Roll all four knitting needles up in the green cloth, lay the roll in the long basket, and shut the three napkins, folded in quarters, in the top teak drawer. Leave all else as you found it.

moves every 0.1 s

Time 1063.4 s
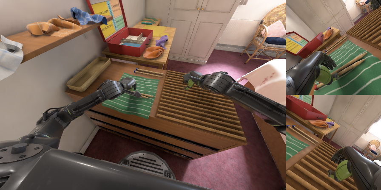C550 R562599352488596527519476595030t515524624i521569625m504569625r487570622l473572609e621568265 L484609350508596526472528408018t515470624i521436625m504437625r487436621l472434610e404597292 E512550

L501490502m500499500r500499500l500499500
L503492507499500500500
L507495514497500501500t500501500i500499500m500499500
L511495524496500501500
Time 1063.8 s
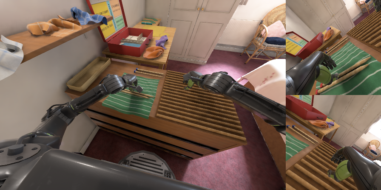C550 R562599352488596527519476595030t515524624i521569625m504569625r487570622l473572609e621568265 L486607355508597523471525407019t515470624i521436625m504436625r487435621l472434610e407596296 E512550

L515496531494500501500m500499500r500499500l500499500
L517496537493500502500
L519496539493500502500t500501500i500499500m500499500
L519496538494500501500e531485523
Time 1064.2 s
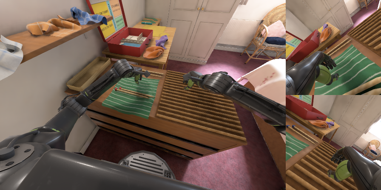C550 R562599352488596527519476595030t515524624i521569625m504569625r487570622l473572609e621568265 L493606371505599513471514405021t515471624i521435625m504435625r487434621l472433610e420593307 E512550

L518498536495501501500
L517499534497501500500
L517502532497501500500
L517504531498501500500
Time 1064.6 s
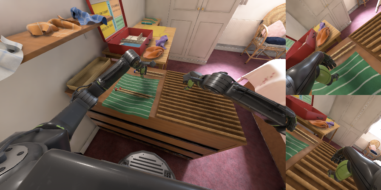C550 R565601352488596527520476595030t515524624i521569625m504569625r487570622l473572609e623570264 L503608384505600506469507405022t515472624i521435625m504435625r487434621l472433610e435589315 E512550

L518506531498501499500
L517507530498501499500
L515506527499501499500
L512505522500501499500
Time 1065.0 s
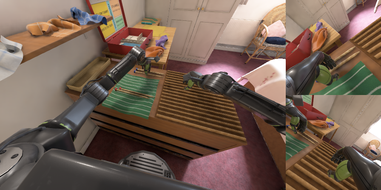C550 R565601352488596527520476595030t515524624i521569625m504569625r487570622l473572609e623570264 L511612398506600502467503406022t515472624i521435625m504435625r487434621l472433610e449583319 E512550

L508504516500501499500
L504502509
hold
hold
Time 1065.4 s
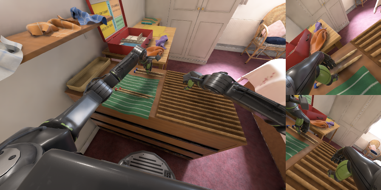C550 R565601352488596527520476595030t515524624i521569625m504569625r487570622l473572609e623570264 L513613401506600501466503406022t515472624i521435625m504435625r487434621l472433610e454580320 E512550

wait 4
L499499500
hold
hold
L499499499
hold
L499501499
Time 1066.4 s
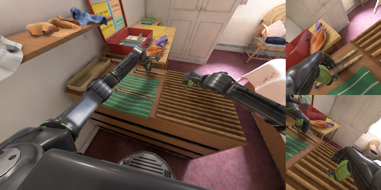C550 R565601352488596527520476595030t515524624i521569625m504569625r487570622l473572609e623570264 L513613402506600502466504406022t515472624i521435625m504435625r487434621l472433610e454580320 E512550

L499503500499499500500
L500506501
L500507501499498501500
L500509500499498501500
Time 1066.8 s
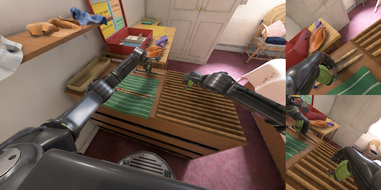C550 R565601352488596527520476595030t515524624i521569625m504569625r487570622l473572609e623570264 L513616402506600500468502405022t515472624i521435625m504435625r487434621l472433610e455580320 E512550

L499508500499498500500
L500508500499498500500
L500506501
L500503500499499500500
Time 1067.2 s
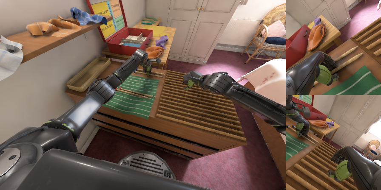C550 R565601352488596527520476595030t515524624i521569625m504569625r487570622l473572609e623570264 L513619403505600499470501405021t515472624i521435625m504436625r487434621l472433610e457580320 E512550

hold
Lm500498501
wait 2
Lt500495500i500504500m500504500r500505500l500506500
hold
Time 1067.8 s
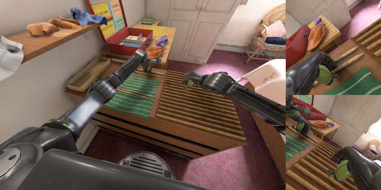C550 R565601352488596527520476595030t515524624i521569625m504569625r487570622l473572609e623570264 L513619403505600499471501404019t515471624i521436625m504437625r487436621l472434610e457580320 E512550

Lt500495500i500504500m500504500r500505500l501507500
Lt500495500i500504500m500504501r500505500l501507500
Lt500495500i500504500m500504501r500505500l500506500
Lt500497500i500505500m501500500r500505500l500506499
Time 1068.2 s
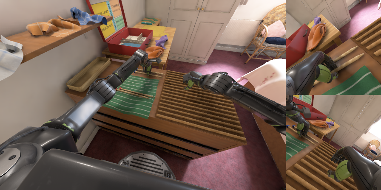C550 R565601352488596527520476595030t515524624i521569625m504569625r487570622l473572609e623570264 L513619403505600499470500404009t515466625i521441625m504442626r487442622l472444610e457580320 E512550

Lt500500499i500505500m500499499r501500500
Lt500496499i499500500m500502500r501501500l500501500
Lt501491498i499502499m500503500r500502499
L499501499t501487497i500504498m500504499r500502499
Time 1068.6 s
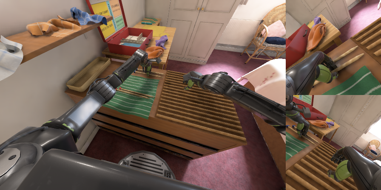C550 R565601352488596527520476595030t515524624i521569625m504569625r487570622l473572609e623570264 L513619403505600499470500404008t515466625i521442626m504442626r487443622l472446609e457580320 E512550

Lt501486495i500506497m500504498r500503499
Li500507497
Lt501487496m500504498r500502499
hold
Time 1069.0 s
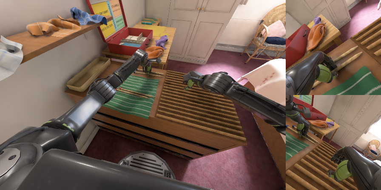C550 R565601352488596527520476595030t515524624i521569625m504569625r487570622l473572609e623570264 L513620403505600499470500404007t515464624i521442625m504442625r487444622l472446609e458580320 E512550

hold
hold
hold
hold
L498498498
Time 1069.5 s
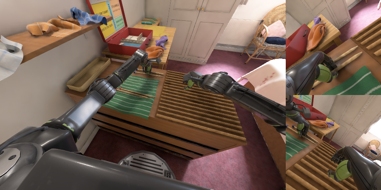C550 R565601352488596527520476595030t515524624i521569625m504569625r487570622l473572609e623570264 L513620403505600498470500404007t515464625i521442625m503442625r487444621l472446609e458580320 E512550

L497496498
L497492498
L498490497t499488496m501505499r500501500
L498489497
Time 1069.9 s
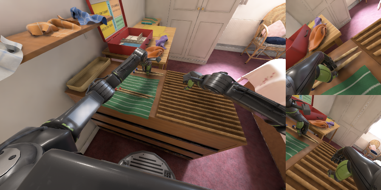C550 R565601352488596527520476595030t515524624i521569625m504569625r487570622l473572609e623570264 L513617402505600498471500404007t516464625i521442625m504443626r487444621l472446609e456580320 E512550

L498490497
L498492497
L499494498
L499496499
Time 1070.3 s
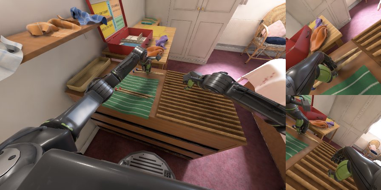C550 R565601352488596527520476595030t515524624i521569625m504569625r487570622l473572609e623570264 L512614401505600498471500404007t515464625i521442625m504443626r487444621l472446609e455580320 E512550

hold
hold
L497496497
L495493494
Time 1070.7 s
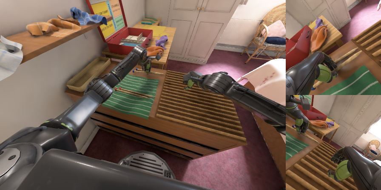C550 R565601352488596527520476595030t515524624i521569625m504569625r487570622l473572609e623570264 L512613400505600498470500404007t515464625i521442625m504443626r487444621l472446609e454580320 E512550

L494492492
L494492491
L493492489m500506497
L491492488e484503499
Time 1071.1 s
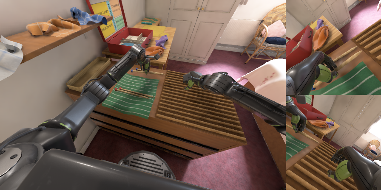C550 R565601352488596527520476595030t515524624i521569625m504569625r487570622l473572609e623570264 L509611397505600499471500404007t515464625i521442625m504443626r487444621l472446609e450581320 E512550

L490493484502501500500
L488495479505502500500
L486497473509502499500
L484497469512502499500
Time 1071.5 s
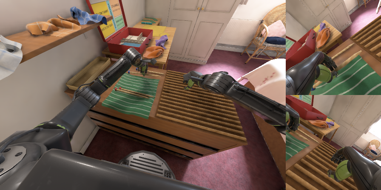C550 R562598352488596527519476595030t515524624i521569625m504569625r487570622l473572609e621568265 L501606387506599509469510405007t515464625i521442625m504443626r487444621l472446609e436585316 E512550

L483498465512503499500
L483498463512503499500
L483499464510502499500
L484499466506502499500
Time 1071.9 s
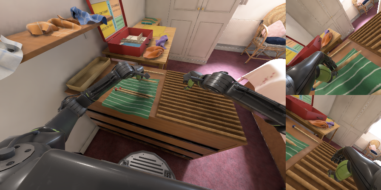C550 R562598352488596527519476595030t515524624i521569625m504569625r487570622l473572609e621568265 L494605372508596525466526410007t515464625i521442625m504443626r487444621l472446609e420593306 E512550

L484500467
L484501468501500500500e476501484
L484503468
L485505467
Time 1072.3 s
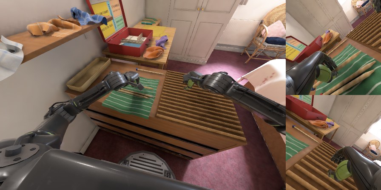C550 R565601352488596527520476595030t515524624i521569625m504569625r487570622l473572609e623570264 L490609358509596527465528411007t515464625i521442625m504443626r487444621l472446609e411597299 E512550

L485506469
L487506473
L490506479
L493506486
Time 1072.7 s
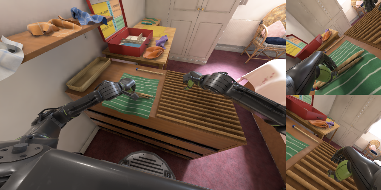C550 R565601352488596527520476595030t515524624i521569625m504569625r487570622l473572609e623570264 L485612348509596527465528411007t515464625i521442625m504443626r487444621l472446609e404598292 E512550

L497506492
L499507496
L500507498t498488496m501506496
L500506499
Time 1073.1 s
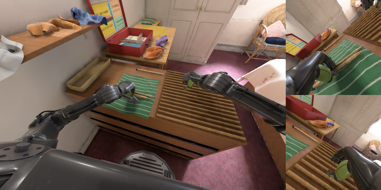C550 R565601352488596527520476595030t515524624i521569625m504569625r487570622l473572609e623570264 L485615346509596527465528410007t515465625i521442625m504443625r487444621l472446609e402599289 E512550

L500505499
L500505499
hold
hold
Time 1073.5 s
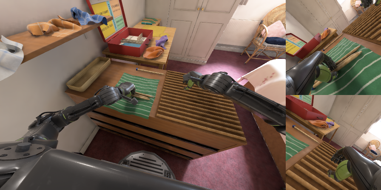C550 R565601352488596527520476595030t515524624i521569625m504569625r487570622l473572609e623570264 L485617346509596526465528410007t515465625i521442625m505443624r487444621l472446609e402600288 E512550

hold
Lt499494498i500503499m500503499
L499498499t501500500i500501500m500501500
L499498498t500502500i500498500m500498500r500498500l500498500
Li500498500m500498500r500497500l500497500
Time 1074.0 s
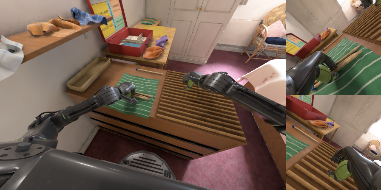C550 R565601352488596527520476595030t515524624i521569625m504569625r487570622l473572609e623570264 L485617346509596526465528410010t515467625i521441625m505442625r487443621l472445609e402600288 E512550

L500499498r500498500l500498500
Lt500504500i500497500m500496500r500494500l500490500
L499499498t500503500i500497500r500494500
Lm499497500
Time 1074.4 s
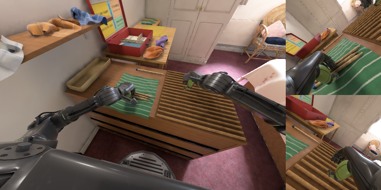C550 R565601352488596527520476595030t515524624i521569625m504569625r487570622l473572609e623570264 L484617345509596526465528410017t515470625i521438625m505438625r487437621l472436609e402600288 E512550

hold
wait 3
L500495500
L500490500
L501487500
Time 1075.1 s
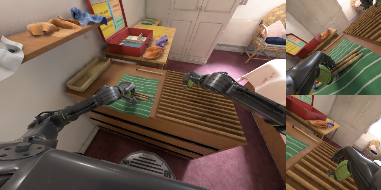C550 R565601352488596527520476595030t515524624i521569625m504569625r487570622l473572609e623570264 L484616346509596527465528410017t515470625i521437625m504437625r487436621l472435609e402599289 E512550

L501487500
L500488501
L501490501i500499500m500499500l500499500
L503493505499500500500
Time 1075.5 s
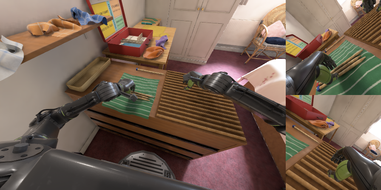C550 R565601352488596527520476595030t515524624i521569625m504569625r487570622l473572609e623570264 L485610346509596526465528410017t515470625i521437625m504437625r487436621l472434609e403598291 E512550

L506495512498500501500r500499500
L510496520497499501500
L514496527496498500500t500501499i500499500m500499500l500499500e522496522
L517496534495498501500
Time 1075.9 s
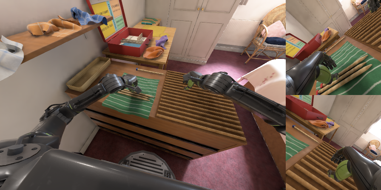C550 R565601352488596527520476595030t515524624i521569625m504569625r487570622l473572609e623570264 L489609354507597522466523409019t515470624i521436625m504436625r487435621l472434609e410597298 E512550

L518496538494498501500t500501500
L520496539494498501500
L520497540495498500500t500501500i499499500m500499500r501499500l501499500
L519497538496499500500
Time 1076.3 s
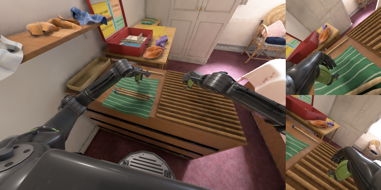C550 R562599352488596527519476595030t515524624i521569625m504569625r487570622l473572609e621568265 L493606369505599514469515406020t515471624i521436625m504436625r487435621l472433609e422591308 E512550

L517498535496499500500r500499500
L516499532497499500500
L516501531498499500500
L515502531499500500500
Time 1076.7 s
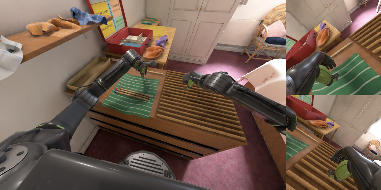C550 R562599352488596527519476595030t515524624i521569625m504569625r487570622l473572609e621568265 L502606386505600507470508405022t515472624i521435625m504435625r487434621l473432609e435586315 E512550

L516504532499500499500
L515505532499500499500
L515505530499500499500
L514505528499500499500
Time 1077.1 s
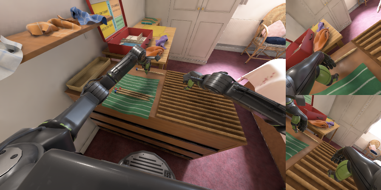C550 R562599352488596527519476595030t515524624i521569625m504569625r487570622l473572609e621568265 L508608400505600503470505405022t515472624i521435625m504435625r487434621l473432609e449579319 E512550

L512505525499500499500
L509504520
L506503514
L503501508
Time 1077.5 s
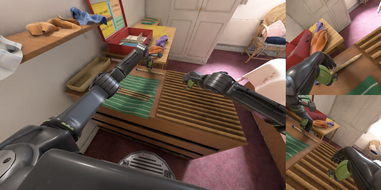C550 R562599352488596527519476595030t515524624i521569625m504569625r487570622l473572609e621568265 L513611409506600502469503405022t515472624i521435625m504435625r487434621l473432609e461570321 E512550

L500500502
hold
L498500499500499500500
hold
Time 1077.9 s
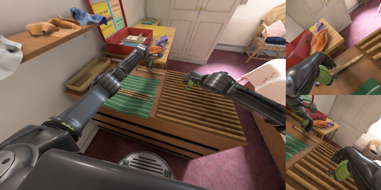C550 R562599352488596527519476595030t515524624i521569625m504569625r487570622l473572609e621568265 L513611409506600502470504405022t515472624i521435625m504435625r487434621l473432609e462569321 E512550

hold
L499501499
L499504500499500500500
L499507500
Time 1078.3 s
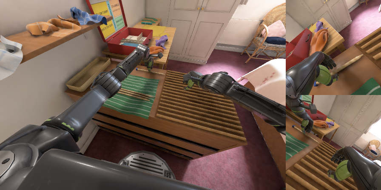C550 R562599352488596527519476595030t515524624i521569625m504569625r487570622l473572609e621568265 L513612410506600502470503405022t515472624i521435625m504435625r487434621l473432609e463569321 E512550

L500508500499499500500
L500509500498499500500
L500507501499499500500
L500506500499499501500
